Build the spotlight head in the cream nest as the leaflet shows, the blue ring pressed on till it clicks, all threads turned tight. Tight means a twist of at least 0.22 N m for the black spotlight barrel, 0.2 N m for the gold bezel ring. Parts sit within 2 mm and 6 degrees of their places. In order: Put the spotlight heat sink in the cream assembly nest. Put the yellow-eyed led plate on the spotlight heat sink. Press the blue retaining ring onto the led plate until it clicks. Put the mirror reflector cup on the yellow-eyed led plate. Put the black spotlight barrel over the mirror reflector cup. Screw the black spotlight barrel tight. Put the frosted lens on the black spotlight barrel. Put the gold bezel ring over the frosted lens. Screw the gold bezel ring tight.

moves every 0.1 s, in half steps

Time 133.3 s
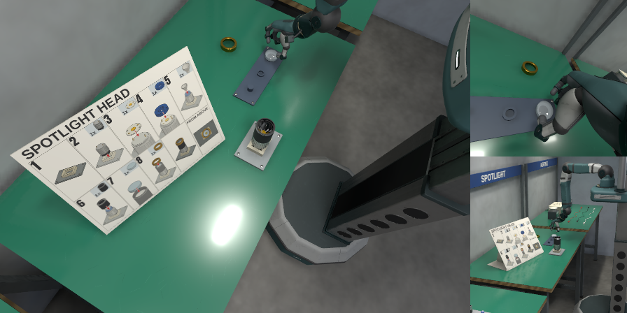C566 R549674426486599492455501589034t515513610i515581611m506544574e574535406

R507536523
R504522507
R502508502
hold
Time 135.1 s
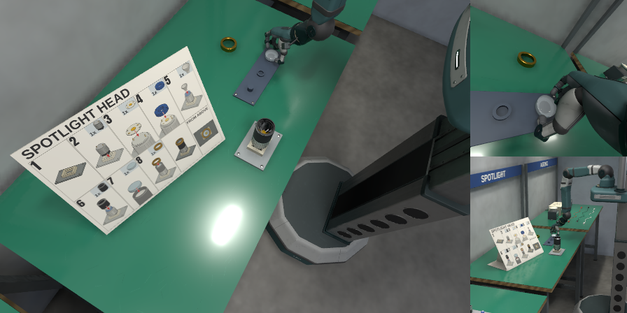C566 R551684430485599492458500591034t515513610i515581611m506544574e576544407

R500514500
hold
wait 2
Rt501505497i501495497
hold
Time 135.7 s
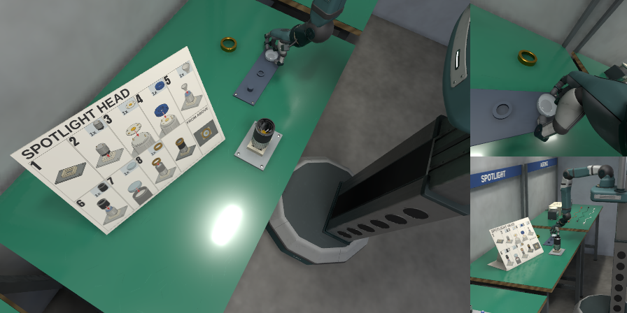C566 R551686430485599492458500591034t515513610i515581611m506544574e576546407

Ri501496497
Rt500503499i500497499
Rt500505499i500495500
Rt500503499i500498500
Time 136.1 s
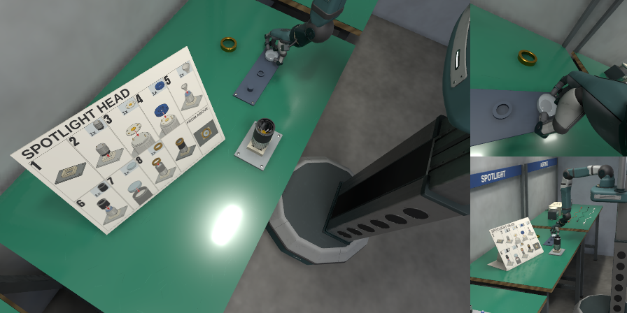C566 R551686430485599492458500591026t516518607i516575608m506544574e576546407

Rt500501499
Ri500498499m500500497
Rt500502500i500497499
Rm500500497
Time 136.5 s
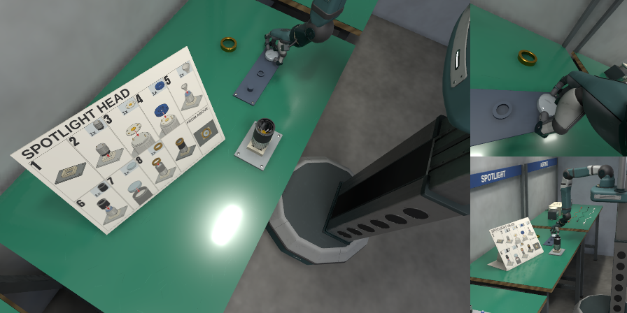C566 R551686430485599492458500591026t516519606i516575608m506544572e576546407

Rm500500497
hold
hold
R500474492t501503499m500500498
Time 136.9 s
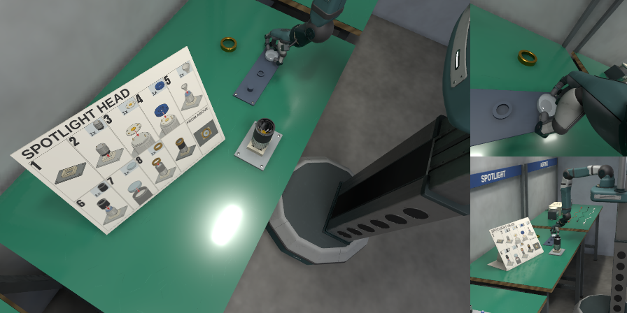C566 R551685430485599492458500591025t516519607i516574608m506544569e576546407

R498450478500498500500
R491446445500490500500
R486456411500482500500
R483462393500478500500
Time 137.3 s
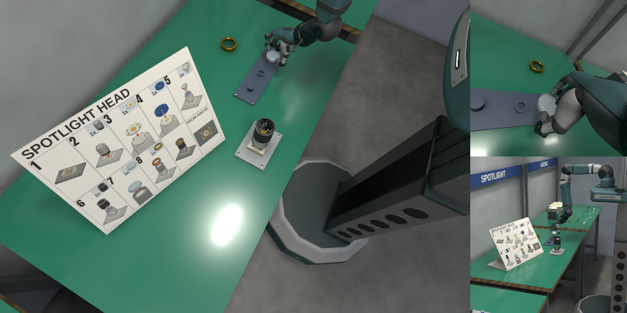C566 R549676419485598492452500588025t517519607i516574608m506544567e571536404

R482462387500476500500
R482462387500474500500
R480462388498474500500
R479464386498472500500
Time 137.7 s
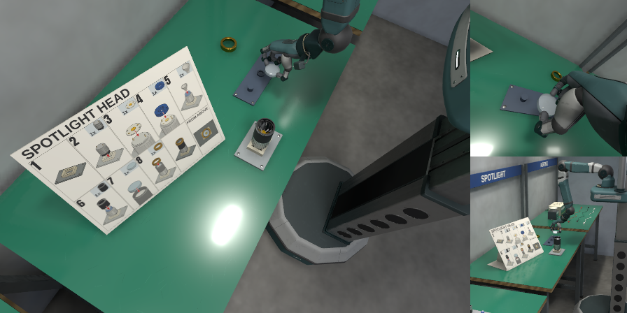C566 R546668397487599489437500578025t517519607i516574608m506544567e561530392

R479464386498470500500
R479462386498470500500
R481462385498468500500
R481462385500466500500
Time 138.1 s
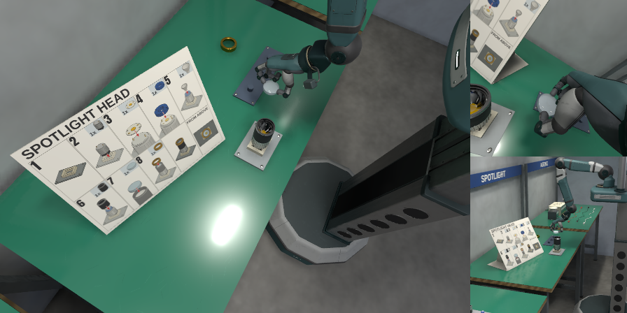C566 R542659371490599486420500560025t517519607i516574608m506544567e552523376

R481462385500466500500
R481462385498466500500
R482468391498466500500
R486492411498472500500
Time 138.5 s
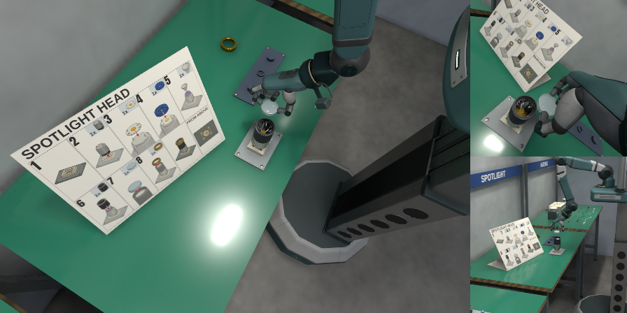C566 R539652350494599485408500539025t517519607i516574608m506544567e547516356

R489516435498480500500
R493530463498490500500
R497532484
R499520494
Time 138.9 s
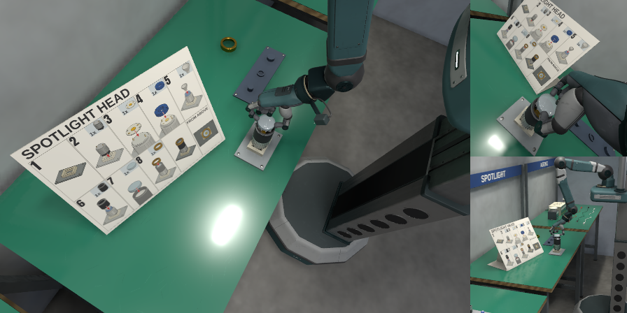C566 R538658343495598483406500533025t517519607i516574608m506544567e545521349

R500508498
hold
hold
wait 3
R502500500502498500500
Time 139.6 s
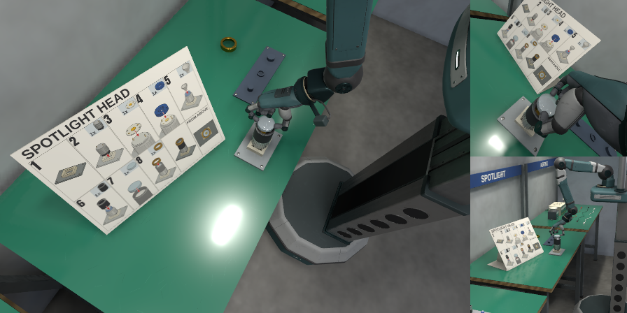C566 R537658343494598483406500533025t517519607i516574608m506544567e544522348

R502502500t499502500i501497499
R502502500502496502500
R502504500502496502500
R502508500
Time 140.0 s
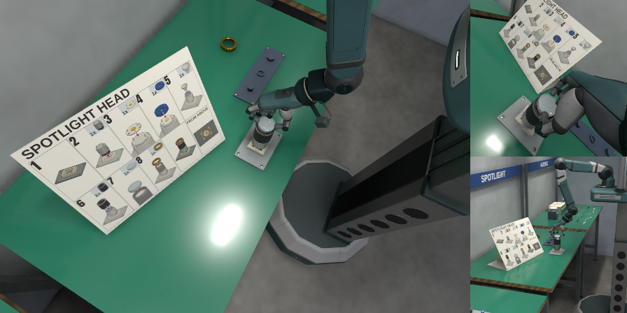C566 R538659343494599485405499531025t516519607i517574607m506544567e544523348

R500510500
R500512500
R500510500
R500506500
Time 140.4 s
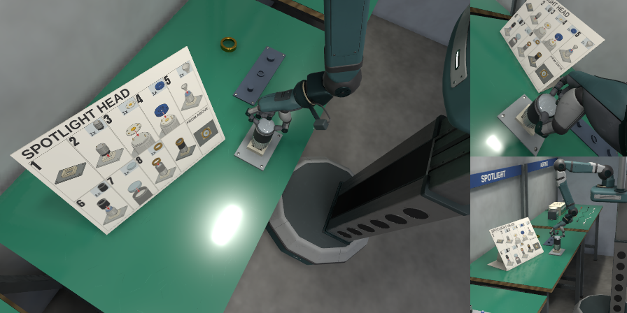C566 R538661343494599485405499530025t516519607i517574607m506544567e544525348

hold
hold
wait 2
Rt500501500i500499500
Rt500499500i500499500
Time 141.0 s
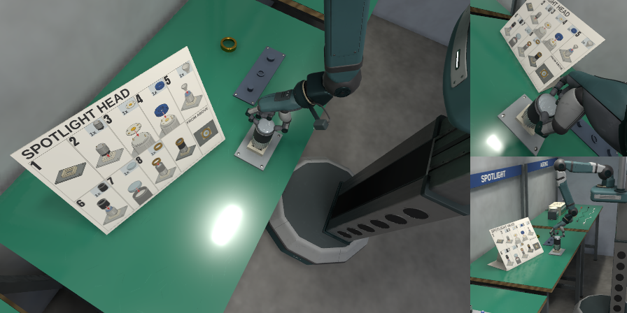C566 R538661343495599485405499530025t516519606i517575608m506544567e544525348

Rt499498501i500502500
Rt499495503i499504501
hold
hold
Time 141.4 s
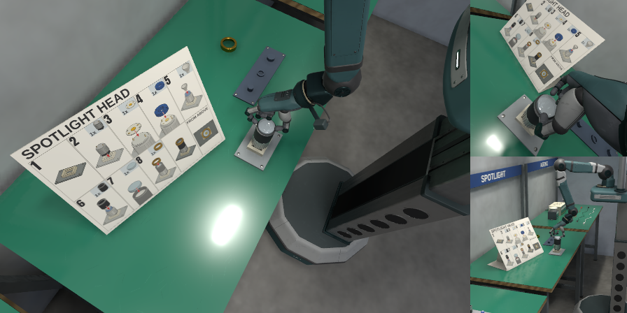C566 R538660343495599485405499530030t516516607i516578609m506544567e544525348

Rt499497502i500501500
Rt499497502
hold
Rt498497502
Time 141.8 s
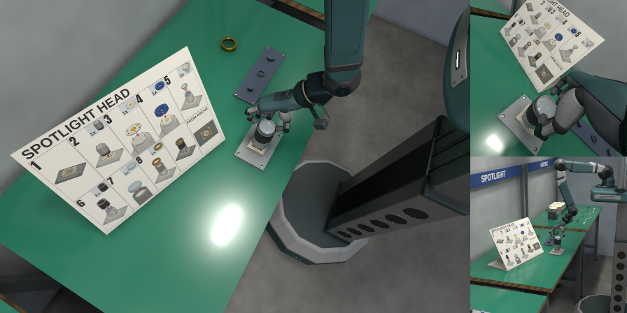C566 R538660343495599485405500530032t516515608i516579609m506544567e544524348

R502494502t498497503
R502474502
R500452500504494499500t499499501i500500501
R500434500510488498500t501501499m500500503
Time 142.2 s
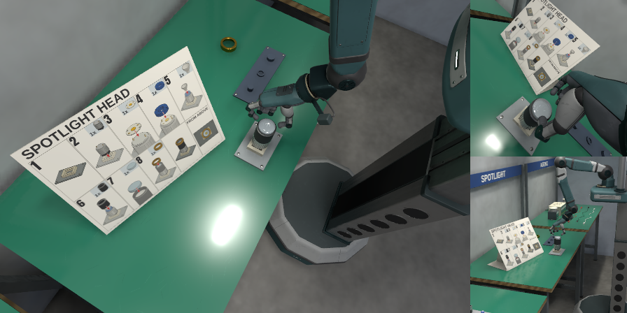C566 R538654343496599487404499528034t514512610i516579609m506544567e545519348

R500434498512482498500t501502498m500500505
R500446498513478495500m500500505
R500466498511482496500m500500504
hold
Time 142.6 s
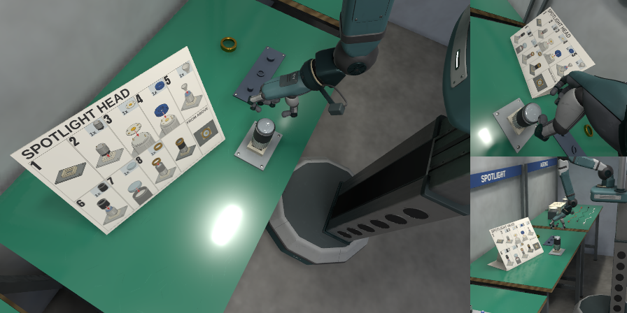C566 R538644343499600495401500515032t515514609i516579609m506544573e549505347

R500498500502498500500
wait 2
Rt501499501i499502502m500500501
Rt501496507i500507509m499501512
Rt503487513i502517514m498514535
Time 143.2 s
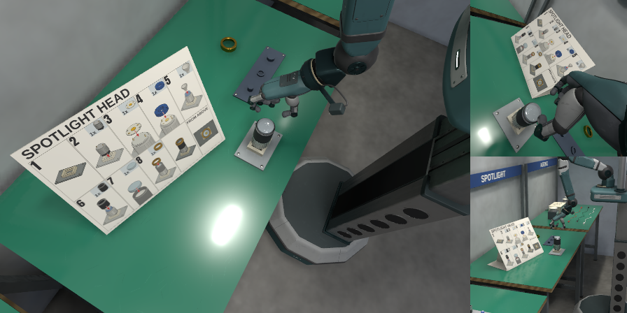C566 R538644343499600495401500515035t516513611i515582613m506543578e549505347

Rt500479513i505521511m499537546
Rt499480507i507516505m501557536
Ri506507501m502546516
Rt499495499i504502500m502528502
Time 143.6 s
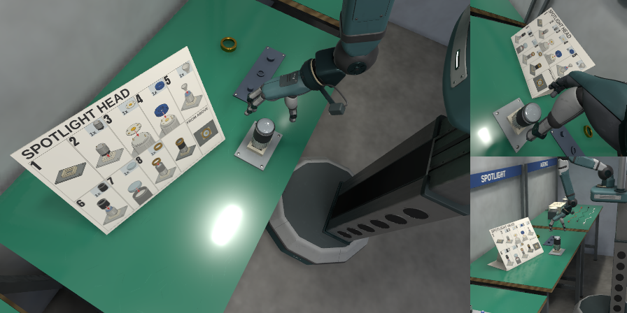C566 R538644343499600495401500515091t516491624i521605624m505589626e549505347

hold
Rm500504499
R496502513500504500500t500509501i500489501m500489499
R489510537500510500500i500488501
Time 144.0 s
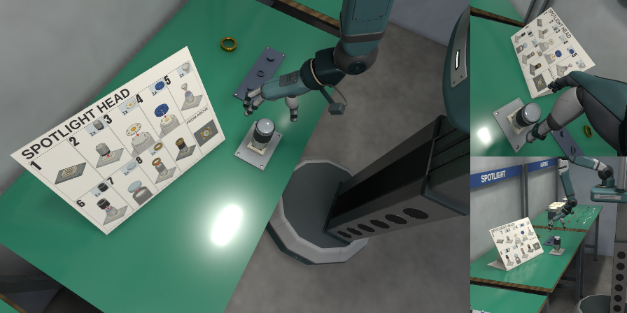C566 R538644344499600495401500516096t516491624i524602625m506603626e549505347

R482518565502518500500t500508501i500489500m500489500
R478526586502522500500t499506500i500496500m500495500
R475528599502524500500t499503500i499500500m500499500
R474528603502526500500t500506500i500499500m500498500
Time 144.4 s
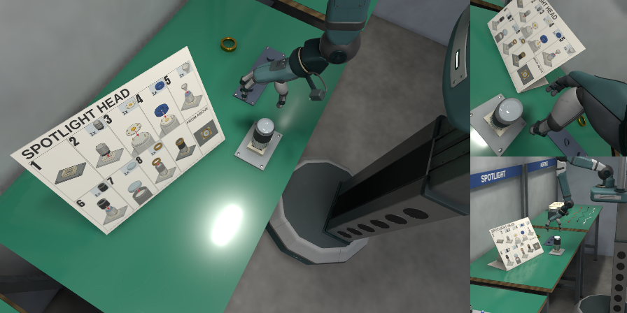C566 R533649360499600496405500530077t515500624i524592626m506593625e550509360

R474528605502524500500t500503500
R476528607502522500500t500505501i500497500m500497500
R476530607502520500500t500499500i501500500m500499500
R474528607502520500500i500501500
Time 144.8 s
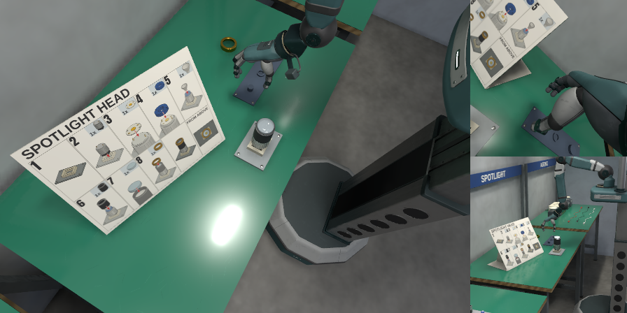C566 R528655381499600497411500546071t515504625i524590626m506590625e553514374

R476528605502518500500i500501500m500501500
R476528607502518500500
R476530607502516500500
R476528605502514500500
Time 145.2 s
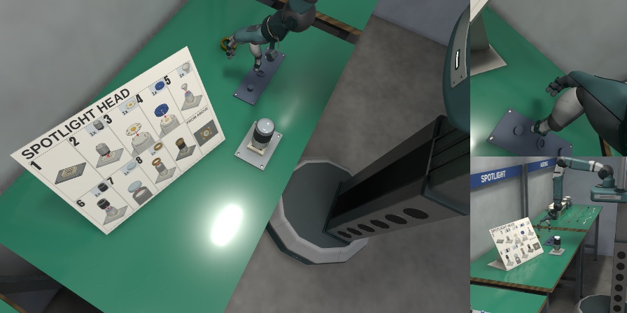C566 R523661402499600498418501557074t515502624i524591626m506591625e557521385

R476528603502512500500
R474528605502512500500
R476528605502512500500
R476528603502512502500
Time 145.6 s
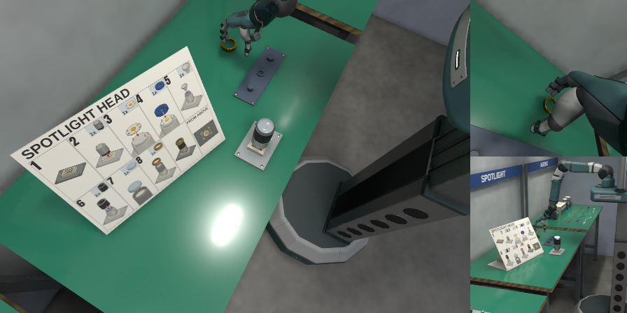C566 R517668424500600499423501564074t515502624i524591626m506591625e562530393

R477530598502510502500
R478534594502508500500
R484536571502506500500
R493538538
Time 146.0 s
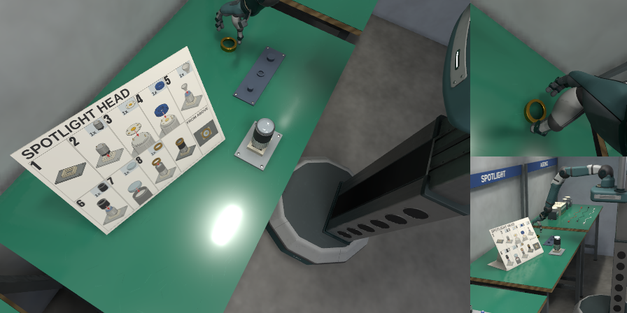C566 R513675442501600499427501569074t515502624i524591626m506591625e566543398

R498532513
hold
R500504500
hold
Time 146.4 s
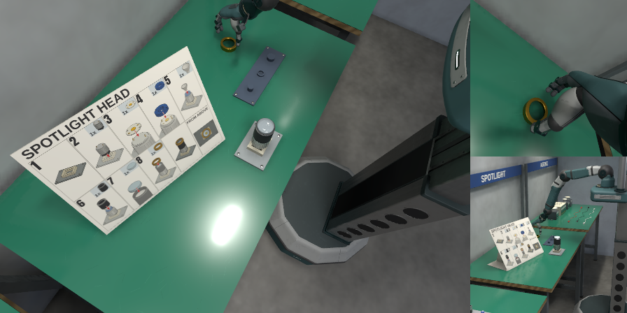C566 R512679444500600500427500569074t515502624i524591626m506591625e566549398

hold
hold
R500514498
R502530498
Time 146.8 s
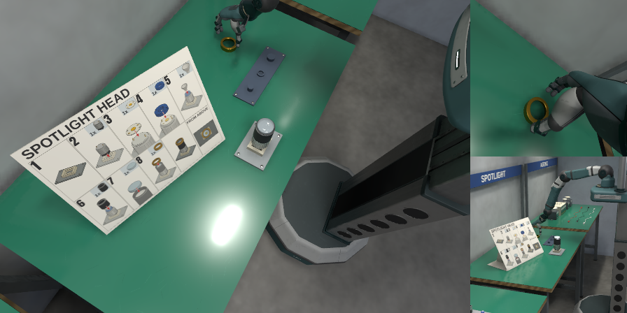C566 R512681444500600500427500569074t515502624i524591626m506591625e566550398

R502536498
R500532500
R500520500
hold
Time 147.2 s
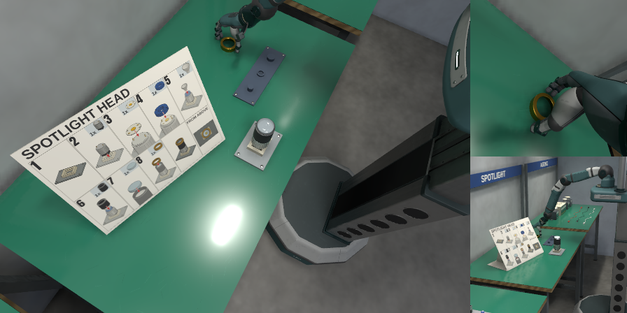C566 R512686444500600500427500569074t515502624i524591626m506591625e567557397

hold
hold
Rt500505500i500496500m500495500
hold
Rt500505500i500496500m500495500
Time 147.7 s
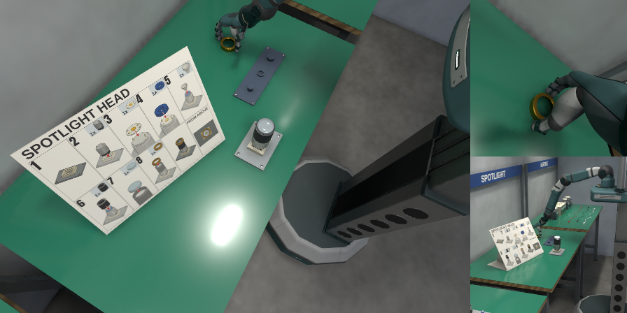C566 R512686444500600500427500569066t515506624i524588625m506587625e567557397

Rt500505500i500495500m500495500
Rt500505500m500495500
Rt500504500i500495500m500495500
Rt500504500i500495500m500495500
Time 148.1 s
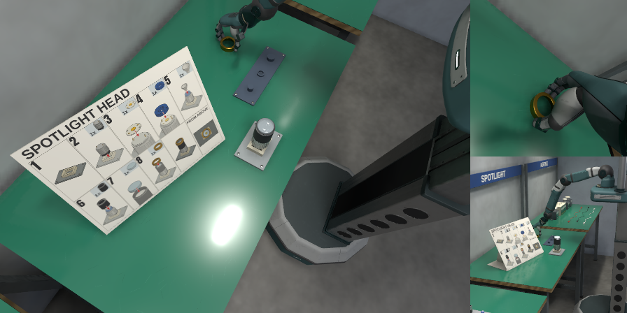C566 R512686444500600500427500569056t515511624i524582626m506582625e567557397

Rt500499500i500495500m500499500
Rt500499500i500500499
Rt500505500i500499500m500498500
Rt500509500i500498500m500497499
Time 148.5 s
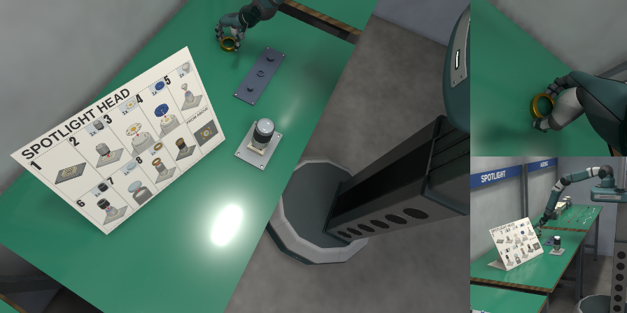C566 R512686444500600500427500569055t515511624i524581625m506581626e567557397

hold
Ri499496500m500496499
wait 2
R503476493
R505452483500498500500
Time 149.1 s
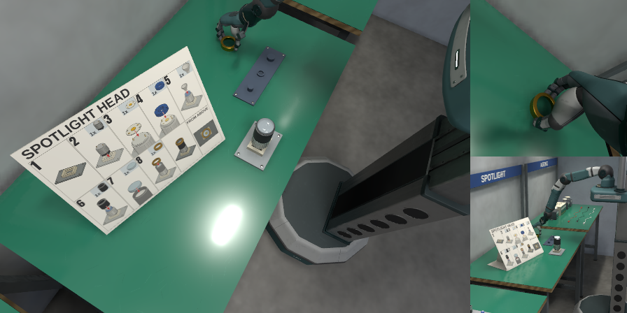C566 R513683443500600500427500569054t515512625i524581626m506580625e567555397

R511446451500494500500
R520454418500490500500
R525460401500488500500
R525462399500488500500
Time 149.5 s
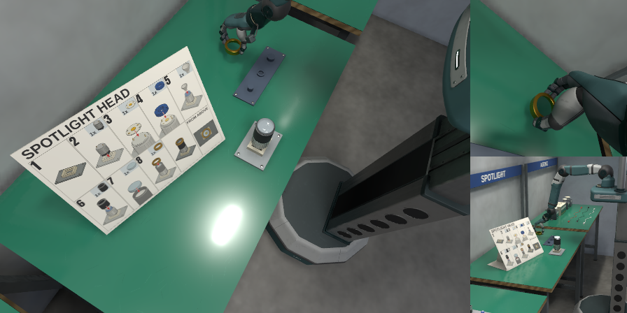C566 R517673426499600501423499564054t515512625i524580626m506580625e563538395

R524464397500486498500
R526462395498486498500
R524462395498486498500
R524462395498484500500
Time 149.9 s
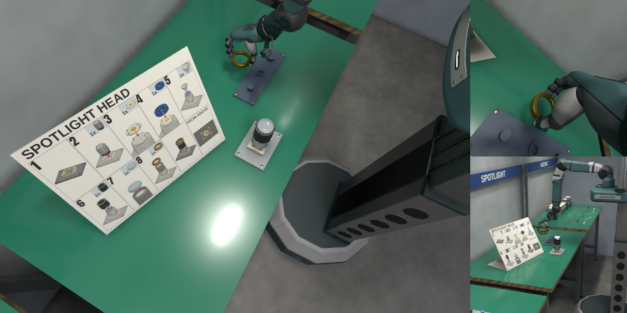C566 R522666408500600500418500557054t515512625i524580626m506580625e558526388

R524464395500482500500
R524464395500480498500
R524464393498480498500
R524464393498480500500
